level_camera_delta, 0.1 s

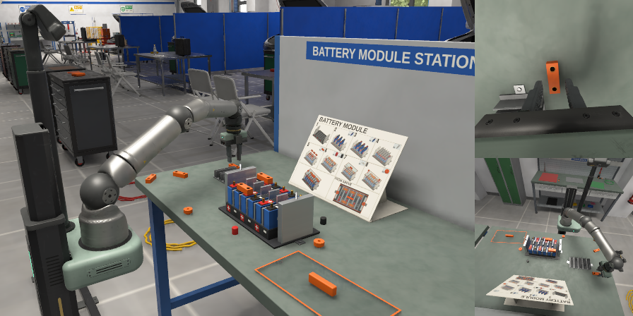R -24 584 1798, 0 100 0, 85 0 53, 38. Base. Camera 634, -1 31 95, 100 2 0

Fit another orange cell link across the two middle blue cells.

R500509500 B500500500
